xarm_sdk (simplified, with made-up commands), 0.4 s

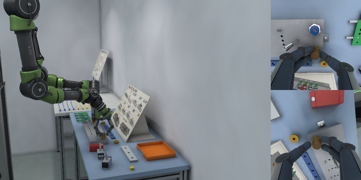R 460 -61 863, -1 -1 -100, -97 24 1, 23, tips 0 -20 144, 12 20 146, -12 21 146. L 457 258 860, -1 -1 -100, 10 100 -1, 13, tips 0 15 144, 12 -15 146, -12 -14 145. Base. Camera 172 -1632 1453, 29 94 -21, 96 -29 0
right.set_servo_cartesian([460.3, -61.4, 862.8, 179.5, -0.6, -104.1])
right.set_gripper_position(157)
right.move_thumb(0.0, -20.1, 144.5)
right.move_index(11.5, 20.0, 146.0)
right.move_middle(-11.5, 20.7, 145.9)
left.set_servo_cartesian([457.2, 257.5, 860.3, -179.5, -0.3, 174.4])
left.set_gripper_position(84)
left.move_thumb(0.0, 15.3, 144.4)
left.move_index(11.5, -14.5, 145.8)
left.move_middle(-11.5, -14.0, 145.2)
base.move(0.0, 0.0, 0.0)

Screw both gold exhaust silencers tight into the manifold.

right.set_servo_cartesian([461.4, -60.7, 862.4, 180.1, -0.1, -74.8])
right.set_gripper_position(186)
right.move_thumb(0.0, -22.7, 145.4)
right.move_index(11.5, 22.1, 146.7)
right.move_middle(-11.5, 21.9, 146.4)
left.set_servo_cartesian([460.1, 256.0, 861.5, -179.9, 0.1, 128.2])
left.set_gripper_position(0)
left.move_thumb(0.0, -4.7, 134.3)
left.move_index(11.5, 1.0, 139.3)
left.move_middle(-11.5, -0.5, 139.7)
base.move(0.0, 0.2, 0.0)
